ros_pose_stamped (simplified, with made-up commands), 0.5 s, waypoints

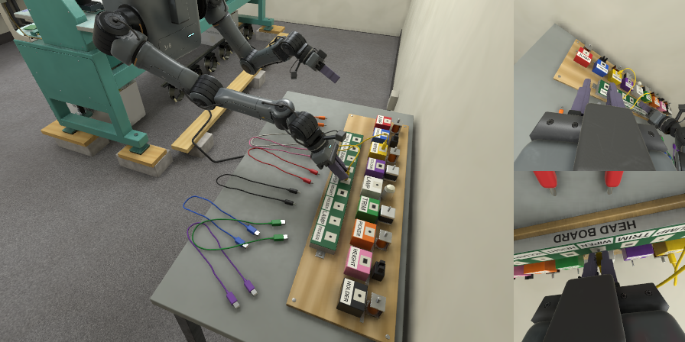R 826 -138 62, 71 10 -70, -14 99 0, 12. L 655 198 199, 89 0 -45, 22 -88 43, 33. Base. Camera 929 -867 734, -36 62 -69, 87 50 0
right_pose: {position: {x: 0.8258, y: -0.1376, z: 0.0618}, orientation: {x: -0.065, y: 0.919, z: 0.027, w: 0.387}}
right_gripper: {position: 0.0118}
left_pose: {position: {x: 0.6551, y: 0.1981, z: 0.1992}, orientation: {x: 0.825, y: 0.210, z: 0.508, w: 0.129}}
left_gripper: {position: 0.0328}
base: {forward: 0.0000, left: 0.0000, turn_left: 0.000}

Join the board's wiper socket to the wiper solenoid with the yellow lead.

right_pose: {position: {x: 0.8216, y: -0.1379, z: 0.0377}, orientation: {x: -0.065, y: 0.925, z: 0.027, w: 0.372}}
right_gripper: {position: 0.0000}
left_pose: {position: {x: 0.6548, y: 0.1982, z: 0.1991}, orientation: {x: 0.826, y: 0.210, z: 0.508, w: 0.129}}
base: {forward: 0.0001, left: -0.0001, turn_left: 0.000}
